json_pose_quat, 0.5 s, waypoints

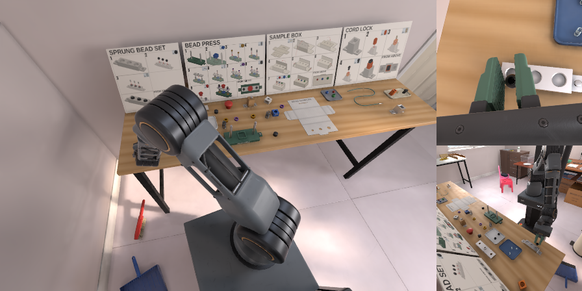R 554 259 67, 81 6 -58, 9 -100 1, 15. Camera 8 141 703, 55 -20 -81, -35 -94 0
{"arm": {"position": [0.554, 0.259, 0.067], "rotation": [0.015, -0.888, -0.041, -0.459], "gripper": 0.015}}

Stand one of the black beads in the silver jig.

{"arm": {"position": [0.568, 0.262, 0.042], "gripper": 0.010}}
